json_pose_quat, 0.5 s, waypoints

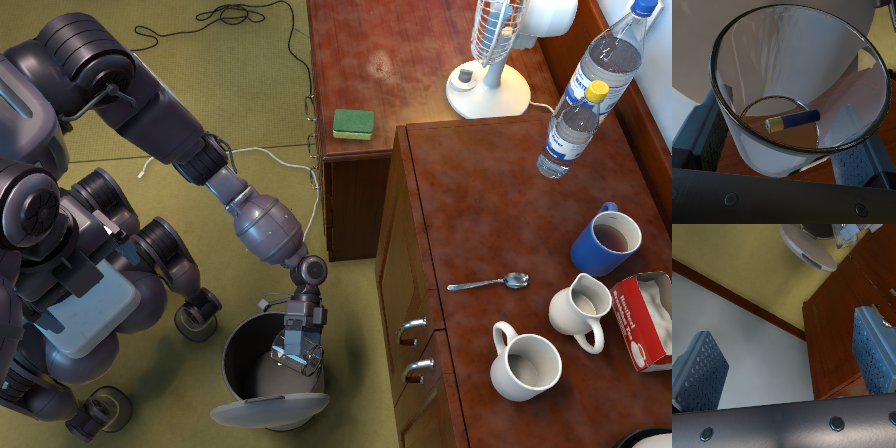R 458 32 1105, 0 0 -100, 0 100 0, 94. L 552 235 490, 56 -78 -27, 16 42 -89, 75. Camera 817 31 1656, -31 37 -88, 77 64 0
{"right": {"position": [0.458, 0.032, 1.105], "rotation": [0.000, 0.000, -1.000, 0.000], "gripper": 0.094}, "left": {"position": [0.552, 0.235, 0.490], "rotation": [0.292, -0.093, 0.790, -0.530], "gripper": 0.075}}

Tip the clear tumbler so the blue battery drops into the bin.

{"left": {"position": [0.552, 0.234, 0.493], "rotation": [0.407, 0.056, 0.736, -0.539], "gripper": 0.065}}
